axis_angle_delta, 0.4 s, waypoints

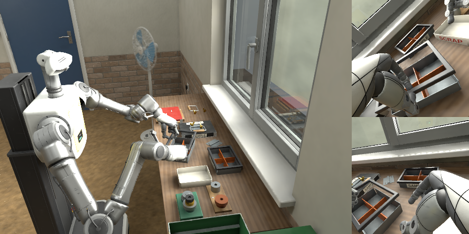R 577 -129 111, 0 71 -70, 100 0 0, 24, tips 14 22 134, 16 79 135, 7 47 80, -11 44 71. L 565 69 80, 3 -1 -100, -96 29 -3, 0, tips 18 -40 121, 19 -61 122, 7 -49 68, -12 -47 60. Base. Camera 471 -1196 837, 9 89 -44, 99 -12 -4

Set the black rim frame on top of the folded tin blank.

right position: 0.0 0.1 0.1; gripper: 2.4; thumb: 0.0 0.0 0.0; index: 0.0 0.0 0.0; middle: 0.0 0.0 -0.1; ring: 0.0 0.0 -0.1
left position: 0.0 -0.4 -2.2; rotation: -0.90 -0.27 -0.35 0.5; thumb: 0.1 -2.1 -1.0; index: 0.5 2.0 -1.2; middle: 0.0 0.1 0.1; ring: 0.0 0.0 0.0
base: 0.0 0.0 0.0
